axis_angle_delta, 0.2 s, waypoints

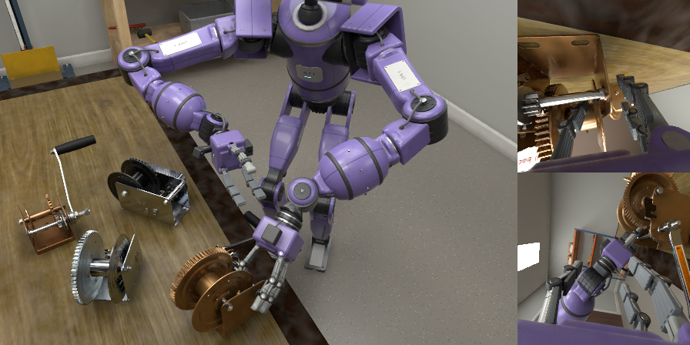R 650 -5 203, 73 69 0, 0 0 -100, 80. L 871 71 89, 81 -23 -53, 27 96 -1, 60. Camera 1415 275 907, -73 -25 -64, -32 95 1

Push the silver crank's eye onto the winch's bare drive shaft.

right position: 0.0 0.0 0.0
left position: -1.4 0.8 1.1; rotation: 0.00 0.00 -1.00 2.0
